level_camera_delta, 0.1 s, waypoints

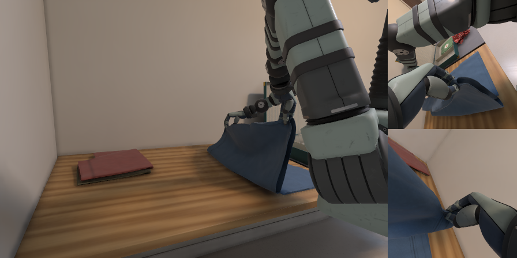R 184 237 1124, -38 92 1, -87 -36 34, 0, tips 14 36 103, 19 46 107, 6 41 104, -11 38 102. L 313 125 732, 0 100 0, -66 0 -75, 0, tips 13 -36 102, 17 -46 105, 3 -47 105, -11 -42 102. Base. Camera 1156, 1 22 98, 100 -5 0

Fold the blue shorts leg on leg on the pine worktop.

R483499490500500500501t503531481i497474487m498491495 L484499490500499500501t504472483i500520490m501510495r500501500 B495484500
